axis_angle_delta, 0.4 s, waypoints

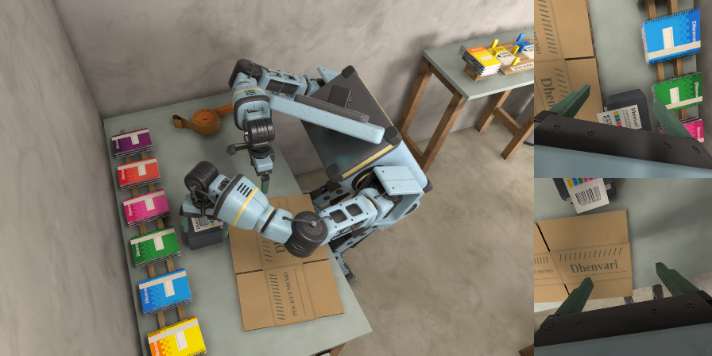R 429 57 187, 0 0 -100, 0 -100 0, 110. L 635 192 167, 7 16 -98, 91 -41 0, 110. Base. Camera 671 813 1211, -21 -57 -79, -95 30 3

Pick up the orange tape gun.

right position: 0.0 -0.1 0.0
left position: 0.0 -0.1 0.0; rotation: 0.06 0.99 0.14 0.3
base: -1.4 -1.5 -10.1
